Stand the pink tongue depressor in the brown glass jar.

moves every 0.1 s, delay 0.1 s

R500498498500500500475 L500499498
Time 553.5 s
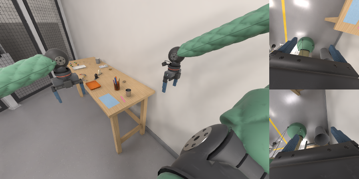C533 R561593395500600500576500565110e642475320 L416589366500600500576500565110e343562267

R495500501501497500500
R488502506502492501460
R481505511504486502460
R475508515506480502460
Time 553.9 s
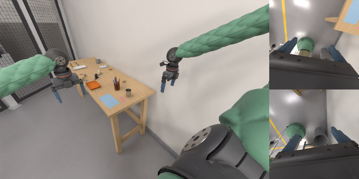C533 R554595399498600504565498576110e643479325 L416589366500600500576500565110e343562267

R472510516507477502500
R472511516508476502460e497527535
R473511515508475501460
R473511514508475500464
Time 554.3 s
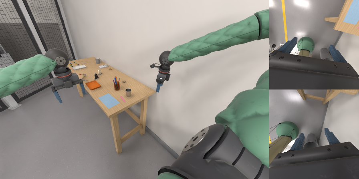C533 R542600407493599513533490594040e643489336 L416590366500600500576500565110e343562267

R473512515509475500500
R474512515510475499500
R475512514510475499500e493529530
R475513514510475498500
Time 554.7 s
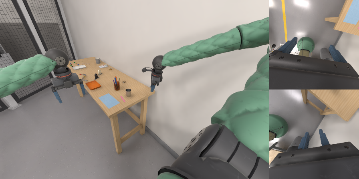C533 R532606413489597522500478598034e641500348 L416589366500600500576500565110e343562267

R476512514510476497500
R476513513511475497500
R477513513511475497500 L500498498
R477513513511476496500e488527526
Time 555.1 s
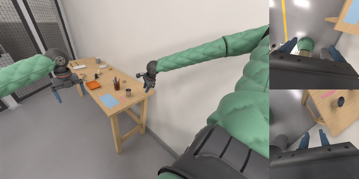C533 R521612419483594531463465586034e639511357 L416589366500600500576500565110e343562267

R477514513512477495500e484522526
R477514513513477494500e480515526
R478514513512477494500
R478514512512477493500
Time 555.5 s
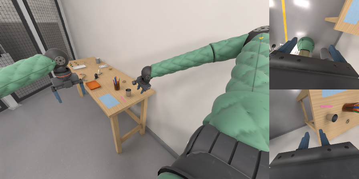C533 R510620427478589541430457557034e632516366 L416590366500600500576500565110e343562266

R478516512513477493500
R477516513513478492500
R478516513513479492500
R478517512514478491500
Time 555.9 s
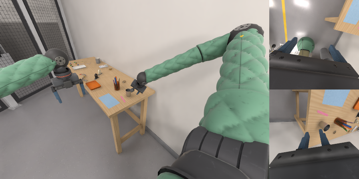C533 R500628433474583550411459521034e619513375 L417590366500600500576500565110e343562266

R479519512514479490500
R478519512514480490500
R478520513514480490500
R479521514514480489500
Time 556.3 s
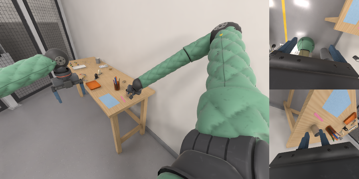C533 R491638439470576558405473485034e603513384 L417590365500600500576500565110e343562266

R479523513514481489500
R479525513515482489500e458516522
R481527513513485490500e459520521
R483528513511487491500e458523520
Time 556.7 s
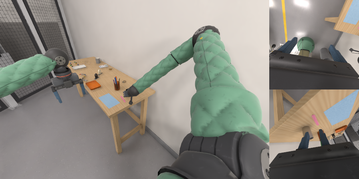C533 R482650446466569564409494458034e588518392 L417589365500600500576500565110e344562266

R486525511508492494500e464522517
R491523508e472521513
R495517505501499500500e481517509
R496512502e485514507
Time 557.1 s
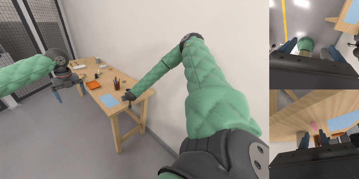C533 R478660449465567566412500453034e579525396 L417589365500600500576500565110e344562266

R498506501500500500500e486511506
Re490506504
hold
hold
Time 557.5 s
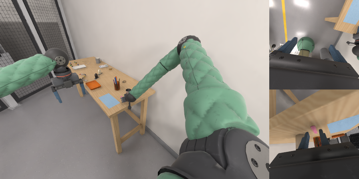C533 R478661450465567565412500453034e578527397 L417589365500600500576500565110e344562266

hold
hold
hold
R501496498
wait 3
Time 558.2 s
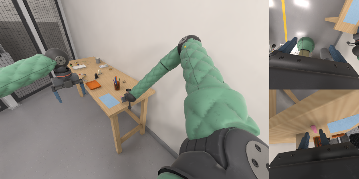C533 R478661450465567566412500453034e578526397 L417589365500600500576500565110e344562266

hold
R500499499
R499501499
R499502499
R499502500
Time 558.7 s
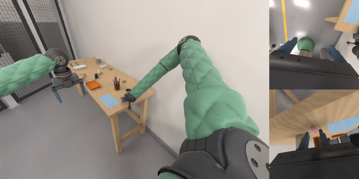C533 R478662450465567565412500453034e577527397 L417589365500600500576500565110e344562266

R500502500
R500502499
R500502499
R500503499
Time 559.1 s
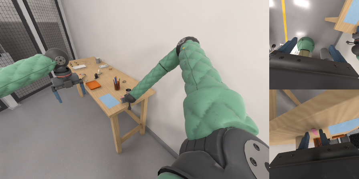C533 R478664450465567565412500453034e577529398 L417589365500600500576500565110e344562266

R500503499500501499500
R500498499500500500500
hold
hold
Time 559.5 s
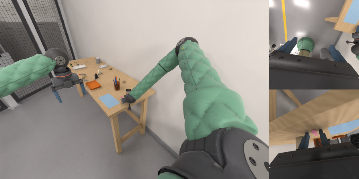C533 R478664450465567566412500453034e577529398 L417589365500600500576500565110e344562266

hold
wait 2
R500498498500500500496
hold
hold
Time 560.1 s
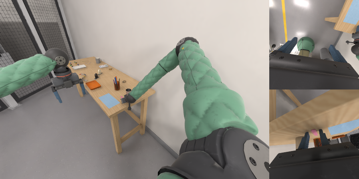C533 R478664450465567565412500453030e576529398 L417589365500600500576500565110e344562266

R500499499
R500499499500501500470
hold
hold
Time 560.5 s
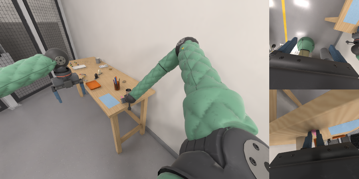C533 R478664450466567566411500454015e576529398 L417589365500600500576500565110e343562266

hold
hold
hold
R501494495
R501488491
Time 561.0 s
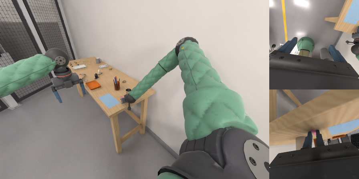C533 R478664449466567566411500454014e576528398 L417589365500600500576500565110e344562266

R501479487
R501472483
R501467483498506505500
R500463486495512511500
